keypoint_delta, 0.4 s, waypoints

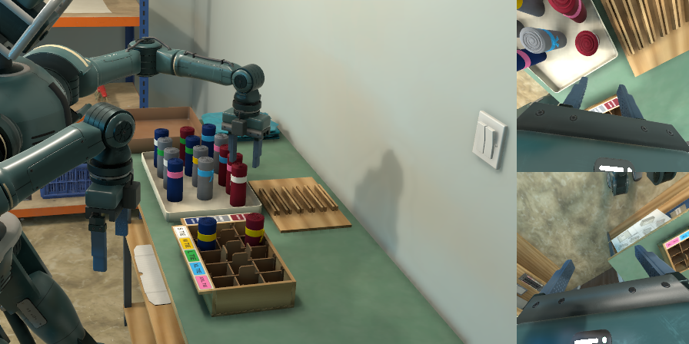R -201 640 1136, 0 100 0, 12 0 99, 110. L 11 759 1813, 1 100 0, 88 -1 -47, 54. Base. Camera 921, 2 40 92, 100 -6 0

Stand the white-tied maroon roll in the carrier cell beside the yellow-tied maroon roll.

R500500500 L491515566502500505497500496 B500500500
